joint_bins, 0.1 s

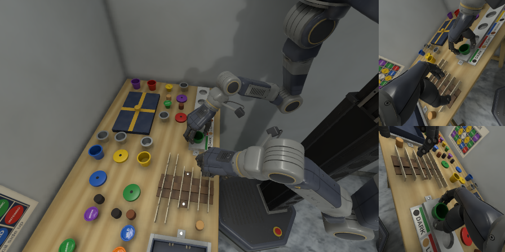R joints -3 -12 -2 120 14 -72 -21, 375 -130 41, 1 1 -100, 90 43 2, 50, tips 15 14 124, 24 79 125, 6 79 126, -10 41 66, -22 39 59. L joints -13 -1 -8 126 11 -89 -16, 358 48 108, 1 -1 -100, -77 64 -2, 53, tips 15 -13 124, 24 -81 126, 6 -81 125, -10 -40 66, -21 -39 60. Torso joints 564. Base. Camera 484 261 595, -11 -63 -77, -99 13 4

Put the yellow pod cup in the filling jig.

127 137 126 132 124 116 134 149 128 128 128 128 128 128 128 128 128 128 128 128 128 128 128 128 128 128 128 128 128 128 142 128 128 128 128 128 128 128 128 128 128 128 128 128 128 128 128 128 128 128
